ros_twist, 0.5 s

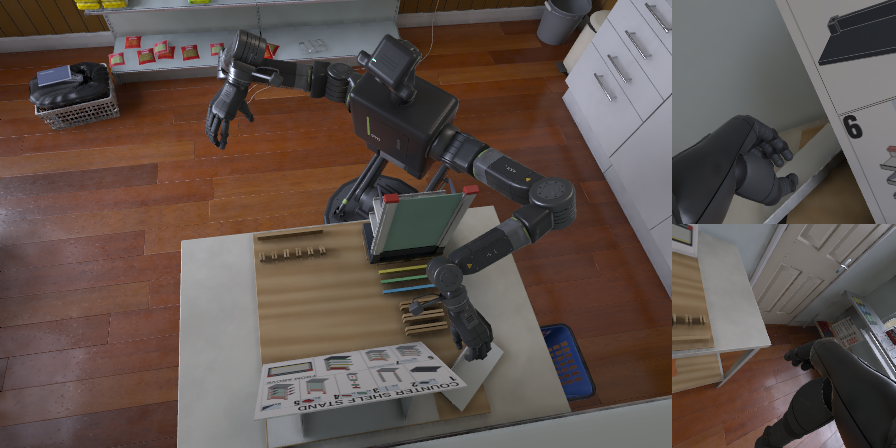R 472 -282 1076, 0 0 -100, 100 0 0, 96, tips 15 -12 123, 21 106 124, 4 106 125, -13 107 122, -28 104 102. L 543 517 911, 10 28 -95, -31 -90 -30, 16, tips 15 -31 124, 21 -62 125, 4 -62 125, -12 -63 122, -27 -65 109. Base. Camera 952 367 1981, -41 -26 -88, -60 80 4

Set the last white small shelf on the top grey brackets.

right_twist: {linear: {x: 0.000, y: 0.000, z: 0.000}, angular: {x: 0.00, y: 0.00, z: 0.00}}
right_gripper: {position: 0.096}
right_thumb: {thumb_x: 0.000, thumb_y: 0.000, thumb_z: 0.000}
right_index: {index_x: 0.000, index_y: 0.000, index_z: 0.000}
right_middle: {middle_x: 0.000, middle_y: 0.000, middle_z: 0.000}
right_ring: {ring_x: 0.000, ring_y: 0.000, ring_z: 0.000}
right_little: {little_x: 0.000, little_y: 0.000, little_z: 0.000}
left_twist: {linear: {x: 0.004, y: -0.002, z: -0.038}, angular: {x: -0.10, y: -0.04, z: 0.38}}
left_gripper: {position: 0.016}
left_thumb: {thumb_x: 0.000, thumb_y: 0.000, thumb_z: 0.000}
left_index: {index_x: 0.000, index_y: 0.000, index_z: 0.000}
left_middle: {middle_x: 0.000, middle_y: 0.000, middle_z: 0.000}
left_ring: {ring_x: 0.000, ring_y: 0.000, ring_z: 0.000}
left_little: {little_x: 0.000, little_y: 0.000, little_z: 0.000}
cmd_vel: {linear: {x: 0.000, y: 0.000}, angular: {z: 0.000}}
